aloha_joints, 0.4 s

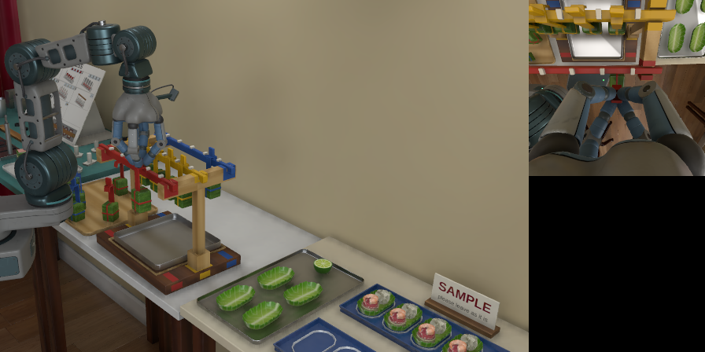R joints 2 40 -9 92 0 98 70, 429 -188 328, 0 0 -100, -37 -93 0, 10, tips 0 -15 156, 14 0 156, 0 14 156, -13 0 156. Torso joints 541. Base. Camera 235 -1571 879, 31 87 -39, 95 -32 3
[0.028, 0.705, -0.157, 1.599, 0.003, 1.702, 1.220, 0.06, 0.000, -0.015, 0.156, 0.014, 0.000, 0.156, 0.000, 0.014, 0.156, -0.013, 0.000, 0.156, 0.541, 0.000, 0.000, 0.000]

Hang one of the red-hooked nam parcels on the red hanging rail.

[0.016, 0.701, -0.139, 1.581, -0.020, 1.699, 1.260, 0.00, 0.000, -0.009, 0.154, 0.005, -0.001, 0.151, 0.000, 0.005, 0.151, -0.004, -0.001, 0.151, 0.541, 0.000, 0.000, 0.000]
